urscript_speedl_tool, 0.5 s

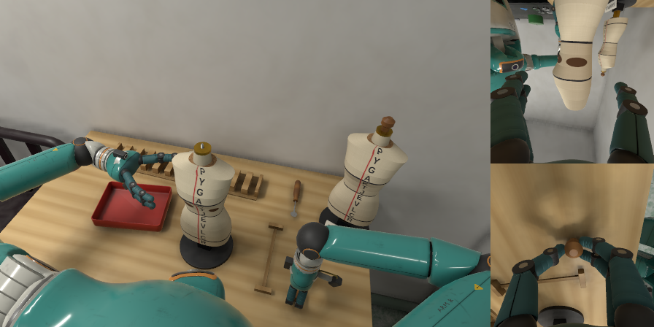R 167 806 372, 1 100 1, -35 1 -94, 19, tips 0 -18 145, 12 18 146, -12 18 146. L -161 590 540, 94 0 -35, 35 -1 94, 126, tips 0 75 145, 12 -74 147, -12 -74 147. Base. Camera 834, 3 70 71, 100 -5 0

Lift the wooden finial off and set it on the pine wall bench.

speedl(in_tool([0.000, 0.001, -0.001, 0.00, 0.00, 0.00]), a=5) # right
rq_move(195) # right
set_thumb([0.000, -0.039, 0.010]) # right
set_index([0.000, 0.031, 0.007]) # right
set_middle([0.000, 0.031, 0.008]) # right
speedl(in_tool([0.000, 0.000, 0.000, 0.00, 0.00, 0.00]), a=5) # left
rq_move(0) # left
set_thumb([0.000, 0.000, 0.000]) # left
set_index([0.000, 0.000, 0.000]) # left
set_middle([0.000, 0.000, 0.000]) # left
set_base([0.000, 0.000, 0.000])
